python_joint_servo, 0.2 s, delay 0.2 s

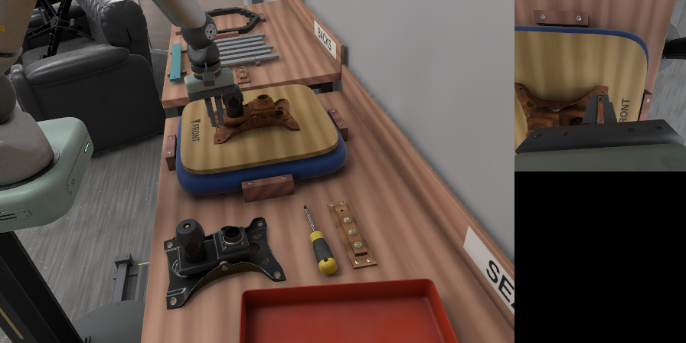R joints 2 34 27 119 -28 33 -53, 456 153 140, 1 0 -100, -99 -13 -1, 9. Torso joints 559. Base. Camera 492 -770 624, 4 81 -58, 99 -13 -11
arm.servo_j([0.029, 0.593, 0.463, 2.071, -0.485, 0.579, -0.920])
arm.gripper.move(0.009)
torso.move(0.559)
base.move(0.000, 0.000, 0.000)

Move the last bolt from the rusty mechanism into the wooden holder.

arm.servo_j([0.188, 0.664, 0.461, 1.920, -0.466, 0.664, -1.093])
arm.gripper.move(0.000)
